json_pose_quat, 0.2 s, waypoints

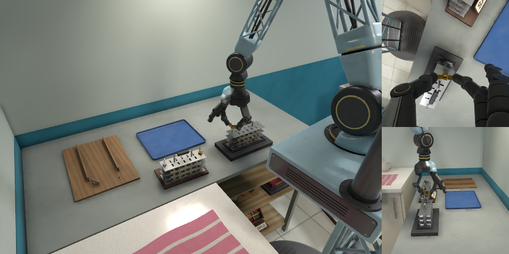R 505 41 974, -1 0 -100, 96 28 -1, 33, tips 0 -30 175, 30 98 176, 0 27 178, -30 98 176. Base. Camera -162 745 1590, 67 -49 -56, -58 -82 1
{"arm": {"position": [0.505, 0.041, 0.974], "rotation": [0.002, -0.600, -0.800, 0.003], "gripper": 0.033, "thumb": [0.000, -0.030, 0.175], "index": [0.030, 0.098, 0.176], "middle": [0.000, 0.027, 0.178], "ring": [-0.030, 0.098, 0.176]}, "base": [0.000, 0.000, 0.000]}

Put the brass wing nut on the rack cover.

{"arm": {"position": [0.504, 0.043, 0.970], "gripper": 0.019, "thumb": [0.000, -0.024, 0.174], "middle": [0.000, 0.015, 0.175]}}
